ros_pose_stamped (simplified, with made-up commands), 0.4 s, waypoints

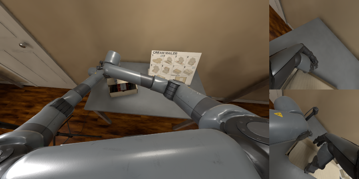R 569 89 992, -25 -2 -97, 97 7 -25, 87, tips 17 -5 124, 28 99 125, 6 99 124, -17 99 121. L 714 137 861, 16 -82 -55, -58 -53 62, 0, tips 17 -41 123, 24 -52 124, 6 -51 124, -13 -51 121. Base. Head -6 58. Camera 119 -7 1524, 53 -5 -85, -10 -99 0
right_pose: {position: {x: 0.5690, y: 0.0888, z: 0.9916}, orientation: {x: -0.675, y: -0.727, z: 0.090, w: 0.086}}
right_gripper: {position: 0.0873}
right_thumb: {thumb_x: 0.0169, thumb_y: -0.0049, thumb_z: 0.1238}
right_index: {index_x: 0.0283, index_y: 0.0987, index_z: 0.1249}
right_middle: {middle_x: 0.0056, middle_y: 0.0991, middle_z: 0.1243}
right_ring: {ring_x: -0.0172, ring_y: 0.0986, ring_z: 0.1214}
left_pose: {position: {x: 0.7138, y: 0.1367, z: 0.8615}, orientation: {x: 0.850, y: -0.235, z: 0.211, w: 0.422}}
left_gripper: {position: 0.0000}
left_thumb: {thumb_x: 0.0166, thumb_y: -0.0406, thumb_z: 0.1231}
left_index: {index_x: 0.0239, index_y: -0.0518, index_z: 0.1245}
left_middle: {middle_x: 0.0056, middle_y: -0.0505, middle_z: 0.1243}
left_ring: {ring_x: -0.0129, ring_y: -0.0513, ring_z: 0.1212}
base: {forward: 0.0000, left: 0.0000, turn_left: 0.000}
head: {pan: -0.103, tilt: 1.013}

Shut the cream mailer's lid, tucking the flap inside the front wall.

right_pose: {position: {x: 0.5719, y: 0.0892, z: 0.9862}, orientation: {x: -0.670, y: -0.721, z: 0.127, w: 0.119}}
right_gripper: {position: 0.0774}
right_thumb: {thumb_x: 0.0170, thumb_y: 0.0003, thumb_z: 0.1234}
right_index: {index_x: 0.0283, index_y: 0.0935, index_z: 0.1244}
right_middle: {middle_x: 0.0056, middle_y: 0.0936, middle_z: 0.1242}
right_ring: {ring_x: -0.0170, ring_y: 0.0918, ring_z: 0.1214}
left_pose: {position: {x: 0.7135, y: 0.1366, z: 0.8617}, orientation: {x: 0.850, y: -0.235, z: 0.211, w: 0.422}}
left_thumb: {thumb_x: 0.0175, thumb_y: -0.0433, thumb_z: 0.1225}
left_index: {index_x: 0.0238, index_y: -0.0492, index_z: 0.1235}
left_middle: {middle_x: 0.0056, middle_y: -0.0503, middle_z: 0.1235}
left_ring: {ring_x: -0.0125, ring_y: -0.0513, ring_z: 0.1212}
